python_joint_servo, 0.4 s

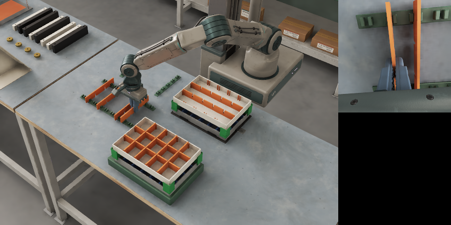R joints 94 56 -44 85 44 58 -59, -236 -506 29, 1 0 -100, -100 2 -1, 3. Torso joints 529. Base. Camera 724 -1504 1345, -44 57 -70, 79 61 0
arm.servo_j([1.635, 0.973, -0.768, 1.487, 0.762, 1.007, -1.025])
arm.gripper.move(0.003)
torso.move(0.529)
base.move(0.000, 0.000, 0.000)

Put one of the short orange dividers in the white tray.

arm.servo_j([1.602, 0.885, -0.806, 1.509, 0.708, 1.067, -0.999])
arm.gripper.move(0.000)
